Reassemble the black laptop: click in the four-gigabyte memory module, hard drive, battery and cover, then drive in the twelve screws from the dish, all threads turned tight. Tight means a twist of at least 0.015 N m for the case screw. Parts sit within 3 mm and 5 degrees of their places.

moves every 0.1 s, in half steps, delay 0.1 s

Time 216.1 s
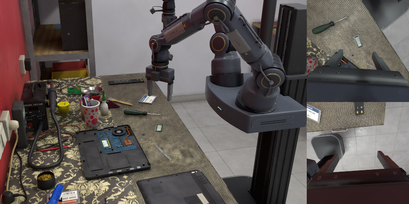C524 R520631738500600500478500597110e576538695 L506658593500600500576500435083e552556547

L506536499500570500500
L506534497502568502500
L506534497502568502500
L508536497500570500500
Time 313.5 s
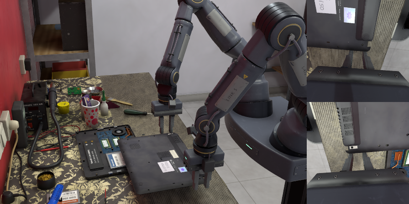C524 R511678559500600496404499474026e536556600 L535679473498600503596501526026e573552462

B503496501
B504495501
R505498491 B504494501
B504494500
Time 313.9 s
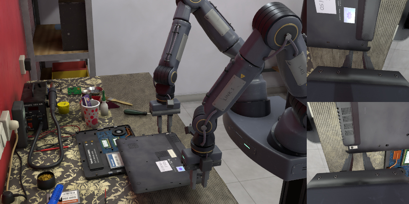C524 R509679560500600496404499473026e533556601 L533679474498600503596501527026e571552463

B505493501
B506493501
B506492501
B506491501
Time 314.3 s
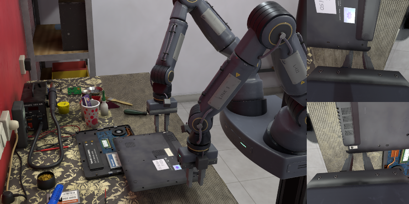C524 R506679562500600496404499473026e530556603 L530679477498600503596501527026e569552466

B506491501
B506492501
B506492501
B506492501
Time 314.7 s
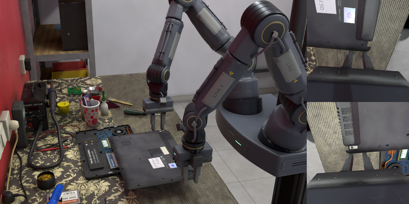C524 R503679565500600496404499473026e526556606 L526679479498600503596501527026e565552468

B506492501
B506492501
B505492500
B505493500
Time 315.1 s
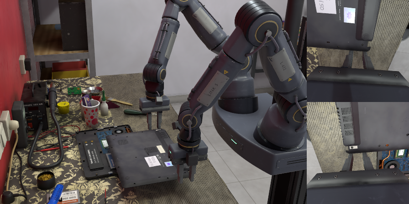C524 R499679567500600496404499473026e523556609 L523679482498600503596501527026e562552471

B504494501
B504495501
B503496500
B503497500
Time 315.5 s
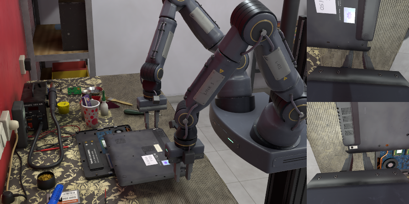C524 R497679569500600496404499473026e521556610 L521679483498600503596501527026e560552473

B502498501
hold
B500499500
hold
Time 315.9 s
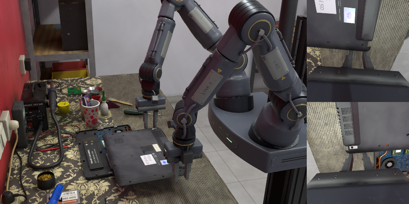C524 R496679569500600496404499472026e520556610 L520679484498600503596501528026e559552473

B501498500
B502497500
B503496500
B504495501
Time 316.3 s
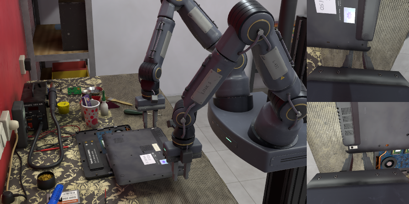C524 R495679570500600496404499472026e519556611 L519679485498600503596501528026e558552474

B504495501
B504494501
B505493500
B506492501
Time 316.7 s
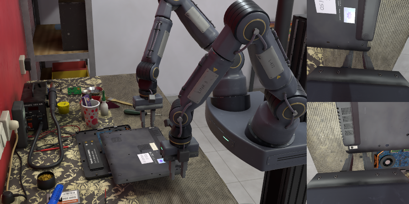C524 R493679571500600496404499472026e517556613 L518679486498600503596501528026e557552475

B506492501
B506492501
B506492501
B506491501
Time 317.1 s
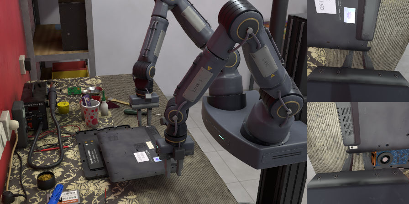C524 R489679574500600496404499472026e513556616 L514679489498600503596501528026e553552478

B506491501
B506492501
B506492501
B506493501
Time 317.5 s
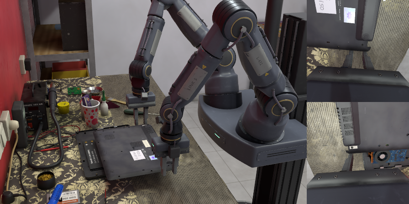C524 R485679577500600496404499472026e509556618 L510679491498600503596501528026e550552481

B505493501
B504494500
B504495500
B504496501
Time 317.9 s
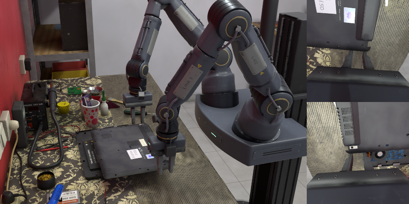C524 R483679578500600496404499472026e506556620 L508679493498600503596501529026e547552483

B503496501
B502497500
hold
hold
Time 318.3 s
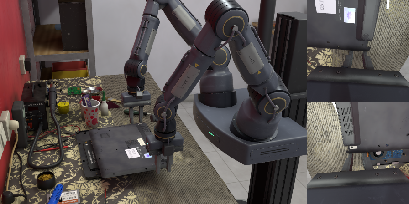C524 R481679579500600496404499471026e505556621 L507679494498600503596501529026e546552484

B500499500
B501498500
B502498501
B502497501
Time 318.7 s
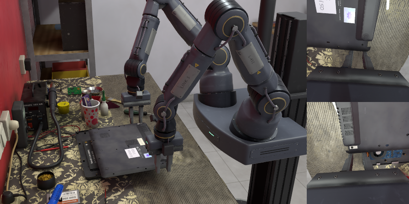C524 R481679580500600496404499471026e504556621 L506679494498600503596501529026e545552484

B503496500
B503495500
B504495501
B504494501
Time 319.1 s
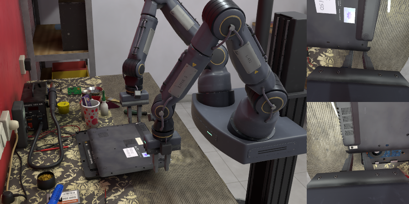C524 R479679581500600496404499471026e502556623 L505679496498600503596501529026e544552486

B505493500
B505493501
B506493501
B506492501
